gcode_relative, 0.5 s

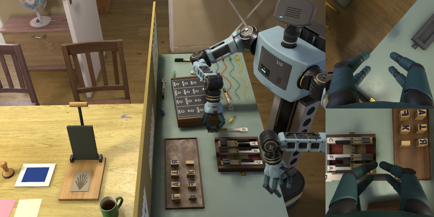R 462 32 138, 20 36 -91, 87 -49 -1, 2, tips 19 -12 128, 19 7 126, -19 21 131, -19 -22 131. L 421 428 131, -10 39 -92, 98 20 -2, 42, tips 19 29 130, 19 -29 131, -19 -29 131, -19 29 131. Base. Camera 1141 909 1264, -32 -67 -67, -88 47 -4

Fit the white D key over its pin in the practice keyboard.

T1 G91 G1 X4.5 Y90.0 Z-39.5 A-0.2 B0.0 C0.4 S2.0
T2 G91 G1 X0.0 Y0.3 Z-0.1 A0.0 B0.0 C0.0 S42.4
